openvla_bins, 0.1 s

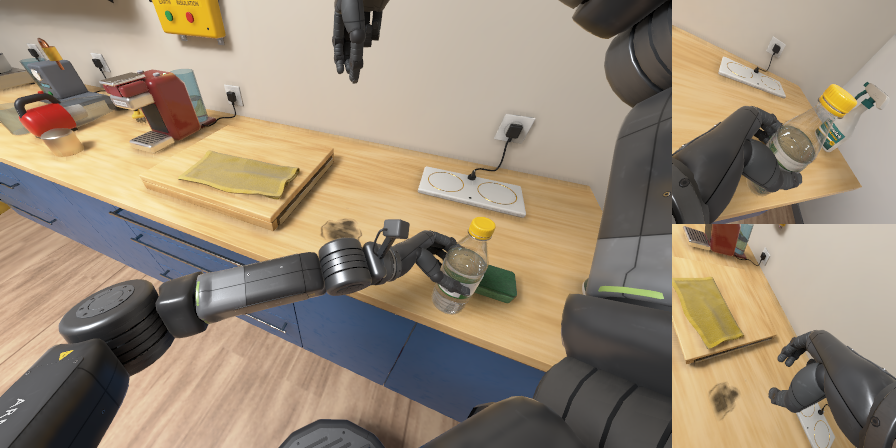R 22 -261 423, -1 72 70, -23 -68 70, 42, tips 15 18 124, 23 75 126, 7 75 125, -10 40 66, -21 39 60. L 223 82 446, 88 48 3, -34 65 -68, 54, tips 14 -7 125, 21 -74 125, 4 -77 125, -12 -76 121, -28 -73 109. Head -22 42. Camera 480, 1 -72 -70

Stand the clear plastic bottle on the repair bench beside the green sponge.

128 128 128 128 128 128 111 128 128 128 128 128 128 128 128 128 128 128 128 128 128 128 132 132 128 128 129 129 102 128 128 128 128 128 128 128 128 128 128 128 128 128 128 128 128 128
